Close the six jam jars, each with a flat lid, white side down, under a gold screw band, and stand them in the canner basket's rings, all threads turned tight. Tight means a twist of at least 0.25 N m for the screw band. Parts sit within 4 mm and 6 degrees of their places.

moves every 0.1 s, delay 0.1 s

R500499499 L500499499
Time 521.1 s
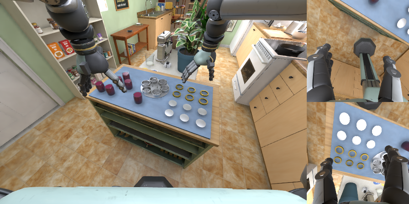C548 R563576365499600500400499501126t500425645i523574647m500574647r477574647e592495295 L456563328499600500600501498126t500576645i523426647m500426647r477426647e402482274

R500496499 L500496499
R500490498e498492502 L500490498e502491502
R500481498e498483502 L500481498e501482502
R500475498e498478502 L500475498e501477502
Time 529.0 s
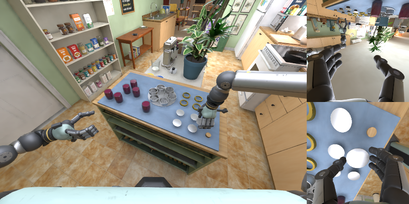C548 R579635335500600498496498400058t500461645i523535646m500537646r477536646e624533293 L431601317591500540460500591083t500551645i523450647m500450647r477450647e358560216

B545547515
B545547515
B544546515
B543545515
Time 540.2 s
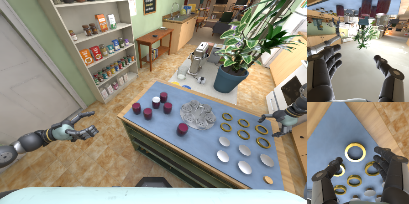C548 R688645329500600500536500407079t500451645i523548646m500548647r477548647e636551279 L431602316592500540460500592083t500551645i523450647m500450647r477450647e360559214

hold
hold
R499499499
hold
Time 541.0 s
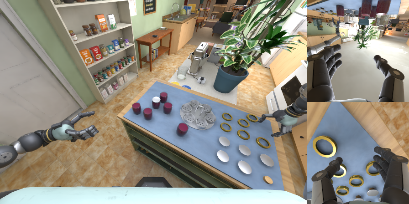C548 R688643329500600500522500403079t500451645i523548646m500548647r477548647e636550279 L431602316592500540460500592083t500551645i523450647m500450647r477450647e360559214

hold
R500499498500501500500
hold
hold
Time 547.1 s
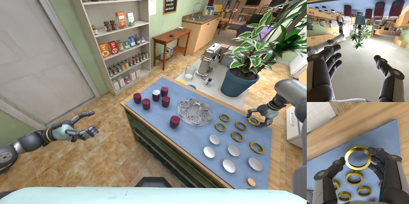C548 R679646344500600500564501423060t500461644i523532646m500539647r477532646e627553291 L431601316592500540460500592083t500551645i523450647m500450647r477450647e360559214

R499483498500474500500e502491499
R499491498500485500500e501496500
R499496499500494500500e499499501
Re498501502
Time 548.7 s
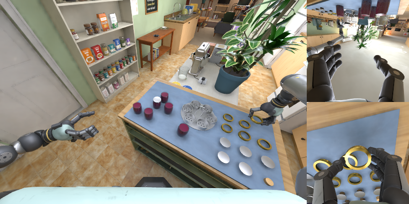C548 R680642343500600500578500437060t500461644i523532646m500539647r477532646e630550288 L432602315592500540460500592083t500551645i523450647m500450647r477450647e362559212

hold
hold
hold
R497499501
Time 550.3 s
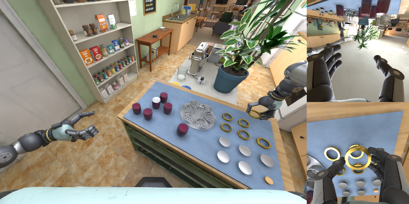C548 R664629347500600501587500450060t500461644i523532646m500539647r477532646e633537282 L431602316592500540460500592083t500551645i523450647m500450647r477450647e360560214

R449488511499489501500
R448492511499489501500
R447494511500489500500
R447495510500489500500
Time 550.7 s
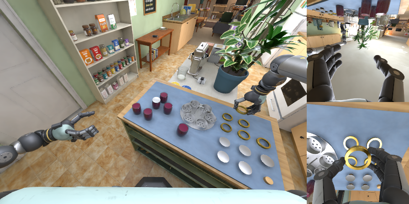C548 R642625352501600500594500465060t500461644i523532646m500539647r477531646e633533282 L431602316592500540460500592083t500551645i523450647m500450647r477450647e360559214

R447496510500489501500
R448498510500490501500
R448499510500489501500e484493518
R447499511500489501500
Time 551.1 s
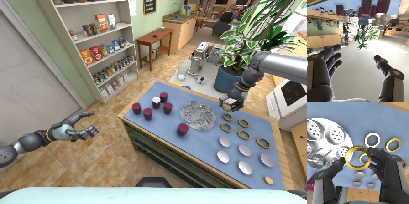C548 R619624358500600500598500481060t500461644i523532646m500539647r477531646e628531288 L431602316592500540460500592083t500551645i523450647m500450647r477450647e360559214

R447499511500489500500
R448499511500489500500
R448499510500489501500
R448498510500489501500
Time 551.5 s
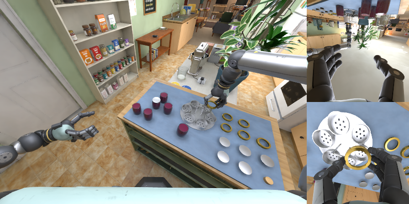C548 R596624363500600500600500498060t500461644i523532646m500539647r477531646e619529296 L431602316592500540460500592083t500551645i523450647m500450647r477450647e361559214

R448499510500489500500
R447499511500489500500
R447498511501489501500
R448498511501489501500
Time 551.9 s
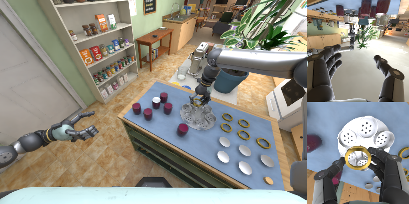C548 R573623368500600500599500514060t500461644i523532646m500539647r477531646e606529306 L431602316592500540460500592083t500551645i523450647m500450647r477450647e361559214

R449499510500489500500
R449499510500489500500e456498519
R449499511500489501500
R448499511500489501500
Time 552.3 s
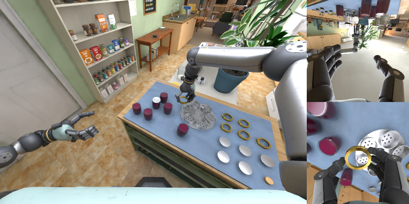C548 R548623374500600500595500533060t500461644i523532646m500539647r477531646e589528314 L431602316592500540460500592083t500551645i523450647m500450647r477450647e361559213

R449499510501489500500
R448500510501489500500
R449501510500490500500
R451502510500490500500
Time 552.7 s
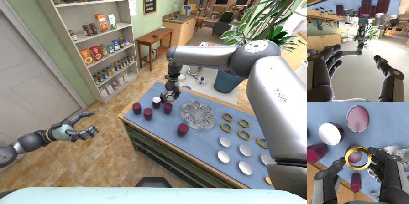C548 R528624378500600500589500546060t500461644i523532646m500539647r477531646e567530318 L431602316592500540460500592083t500551645i523450647m500450647r477450647e361559213

R454503509501490500500
R465503507501492501500
R477503504501495501500
R488503502501497500500
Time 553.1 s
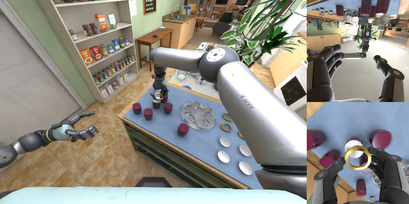C548 R512625382500600500583500556060t500461644i523532646m500539647r477531646e549534318 L432602316592500540460500592083t500551645i523450647m500450647r477450647e362559213

R495503500500498500500
R499501499
hold
hold
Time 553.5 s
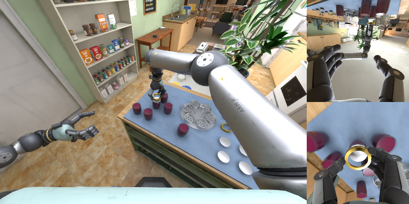C548 R510626383500600500582500557060t500461644i523532646m500539647r477531646e546536318 L432602316592500540460500592083t500551645i523450647m500450647r477450647e361559213

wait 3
R503500498
R504500498
hold
hold
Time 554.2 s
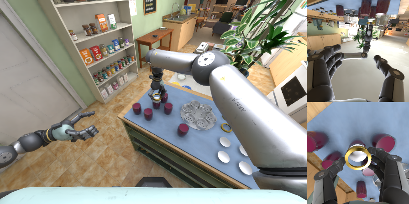C548 R511627383500600500582500557060t500461644i523532646m500539647r477531646e547536318 L432602316592500540460500592083t500551645i523450647m500450647r477450647e361559213

hold
R500503498
R499508497
R500513497
R501515498
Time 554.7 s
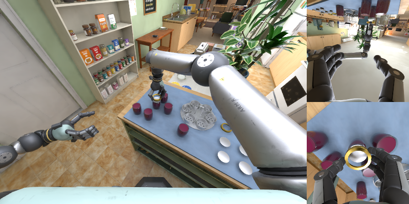C548 R510629382500600500582500557060t500461644i523532646m500539647r477531646e546538318 L432602316592500540460500592083t500551645i523450647m500450647r477450647e361559213

R502512499
R502507498500502500500t500525495i500486497m500483497r500487497
R501503498501511500500t500522496i500488497m500484497r500489497
R501501498501523500500t500519497i500489498m500486498r500490498
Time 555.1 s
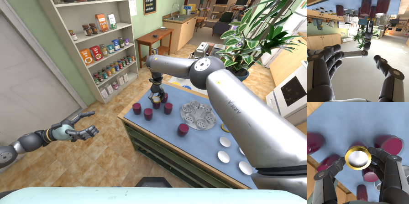C548 R510634383500600500586500552060t500461645i523532646m500539646r477531646e546540318 L432602316592500540460500592083t500551645i523450647m500450647r477450647e361559213

R502501497500538500500t500518497i500490498m500487498r500491498
R502501498500549500500t500517498i500491499m500488499r500492499
R501502498500555500500e493510500
R501502498500555500500t500517498e494505500
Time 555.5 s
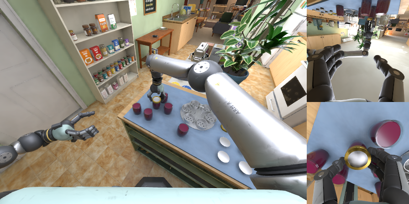C548 R510634383500600500600500499061t500460645i523532646m500539646r477531646e545544319 L432602316592500540460500592083t500551645i523450647m500450647r477450647e361560213

R502501498501555500500t500516498 Le499498504
R502502498501555500500i500492499m500489499e497505500
R502502498500555501500e497503499
R502502498500554500500e496501499 Le501502501
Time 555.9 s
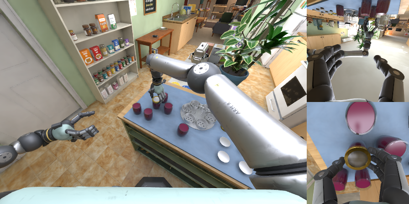C548 R510634383500600500567500426061t500460645i523532646m500539646r477531646e545545319 L432602316592500540460500592083t500551645i523450647m500450647r477450647e361559214

R502502498501554500500
R502501498501554500500e498504499
R502502498500555501500e497502499
R502502498500555500500e496502499 Le501503501
